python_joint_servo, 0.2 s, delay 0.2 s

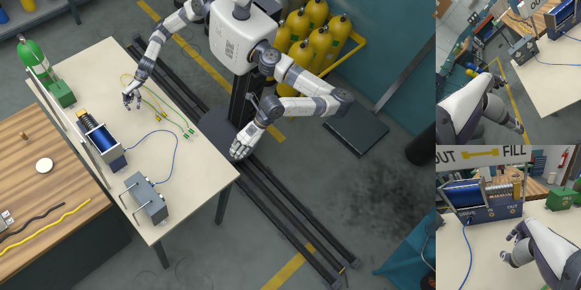R joints 21 38 -34 113 19 -60 87, 580 -150 92, 29 58 -76, 89 -45 0, 15, tips 15 26 124, 15 68 125, 6 43 74, -10 40 66, -21 39 59. L joints 82 103 -61 128 87 -72 28, 400 419 318, 0 0 -100, -100 0 0, 96, tips 15 12 123, 21 -106 124, 4 -106 125, -13 -107 122, -28 -104 102. Torso joints 759. Base. Camera 970 803 1567, -35 -32 -88, -75 65 6
right.servo_j([0.372, 0.663, -0.596, 1.974, 0.328, -1.040, 1.512])
right.gripper.move(0.015)
right.move_thumb(0.015, 0.026, 0.124)
right.move_index(0.015, 0.068, 0.125)
right.move_middle(0.006, 0.043, 0.074)
right.move_ring(-0.010, 0.040, 0.066)
right.move_little(-0.021, 0.039, 0.059)
left.servo_j([1.423, 1.795, -1.073, 2.236, 1.523, -1.250, 0.494])
left.gripper.move(0.096)
left.move_thumb(0.015, 0.012, 0.123)
left.move_index(0.021, -0.106, 0.124)
left.move_middle(0.004, -0.106, 0.125)
left.move_ring(-0.013, -0.107, 0.122)
left.move_little(-0.028, -0.104, 0.102)
torso.move(0.759)
base.move(0.000, 0.000, 0.000)

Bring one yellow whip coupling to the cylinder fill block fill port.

right.servo_j([0.378, 0.816, -0.655, 1.996, 0.650, -0.833, 1.246])
right.move_index(0.014, 0.068, 0.125)
right.move_middle(0.006, 0.044, 0.074)
